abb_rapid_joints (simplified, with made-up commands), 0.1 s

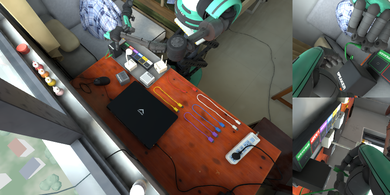R joints 9 73 -18 125 111 -22 -123, 494 -171 121, 88 24 -42, -25 97 1, 0, tips 19 37 106, 19 54 108, 7 45 63, -10 44 55, -22 42 50. L joints 94 10 -90 67 108 -47 -44, 559 -146 117, 13 -12 -98, 0 99 -13, 76, tips 15 -1 124, 21 -92 126, 4 -92 125, -13 -93 121, -27 -94 107. Torso joints 211. Base. Camera 712 623 878, -17 -37 -91, -87 49 -3
T_ROB_R: MoveAbsJ [8.8,73.0,-17.5,125.0,110.9,-21.6,-122.5], v10, fine, tool0;
T_ROB_R: g_MoveTo 0.0;
T_ROB_R: Set_thumb [18.9,36.9,106.1];
T_ROB_R: Set_index [19.2,53.6,107.9];
T_ROB_R: Set_middle [6.6,45.2,62.6];
T_ROB_R: Set_ring [-10.3,43.7,55.3];
T_ROB_R: Set_little [-22.2,42.1,50.3];
T_ROB_L: MoveAbsJ [93.6,10.0,-89.8,67.4,108.0,-47.3,-43.9], v10, fine, tool0;
T_ROB_L: g_MoveTo 76.2;
T_ROB_L: Set_thumb [15.0,-1.3,124.2];
T_ROB_L: Set_index [20.8,-92.5,125.6];
T_ROB_L: Set_middle [4.2,-92.4,125.0];
T_ROB_L: Set_ring [-12.8,-93.1,121.3];
T_ROB_L: Set_little [-27.5,-93.9,107.4];
Set_torso [211.4];
Set_base [0.0,0.0,0.0];

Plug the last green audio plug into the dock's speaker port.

T_ROB_R: MoveAbsJ [8.6,73.0,-17.3,125.1,111.0,-21.6,-122.6], v10, fine, tool0;
T_ROB_R: g_MoveTo 0.2;
T_ROB_R: Set_thumb [20.8,51.0,98.0];
T_ROB_R: Set_index [21.8,39.6,98.1];
T_ROB_R: Set_middle [6.6,46.0,61.9];
T_ROB_R: Set_ring [-10.4,43.8,55.2];
T_ROB_R: Set_little [-21.6,41.9,49.6];
T_ROB_L: MoveAbsJ [88.0,15.6,-83.2,69.4,113.1,-45.6,-55.9], v300, fine, tool0;
T_ROB_L: g_MoveTo 76.1;
T_ROB_L: Set_thumb [14.5,-1.4,124.2];
T_ROB_L: Set_index [20.9,-92.4,125.6];
T_ROB_L: Set_middle [3.8,-92.9,124.8];
T_ROB_L: Set_ring [-12.7,-92.7,121.9];
T_ROB_L: Set_little [-27.5,-94.1,107.8];
Set_base [0.0,0.1,0.0];
